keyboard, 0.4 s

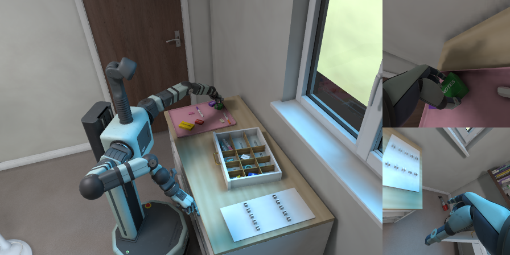R -105 1033 792, 1 100 0, 87 -1 -49, 61, tips 13 -11 103, 12 90 104, 5 37 62, -8 34 55. L 95 1258 1903, -1 100 0, -44 0 -90, 31, tips 13 -9 104, 13 -68 105, 6 -37 60, -8 -34 54. Base. Camera 2025, -5 60 79, 100 9 0

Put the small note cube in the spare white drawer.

R> x1 L> r10 x15 thumb 0 -3 0 index 0 3 0 middle 0 0 -3 ring 0 0 -2
